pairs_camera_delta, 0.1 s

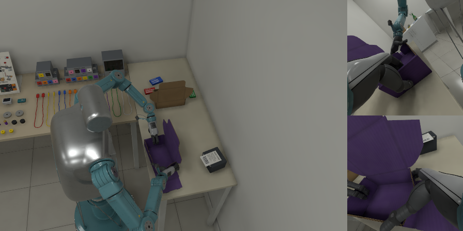R -59 300 1747, -37 -31 87, 92 0 40, 96, tips 26 -34 109, 21 126 110, 4 126 111. L -129 171 1856, 4 81 58, -37 -53 76, 18, tips 15 -30 124, 21 -62 124, 4 -63 124. Base. Camera 2387, 6 -63 -78

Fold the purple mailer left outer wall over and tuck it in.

R: position x=-1 y=+4 z=+5 rotation rx=+0.0 ry=+1.2 rz=-0.8 thumb thumb_x=-10 thumb_y=+7 thumb_z=+4 index index_x=+0 index_y=-1 index_z=+0 middle middle_x=+0 middle_y=-1 middle_z=+1 | L: position x=-1 y=-2 z=+0 rotation rx=-11.2 ry=+2.7 rz=-3.1 grip=-15 thumb thumb_x=+3 thumb_y=-26 thumb_z=-10 index index_x=-1 index_y=+15 index_z=-5 middle middle_x=+0 middle_y=+7 middle_z=-2 | base forward=+0 left=+0 turn_left=+0.0
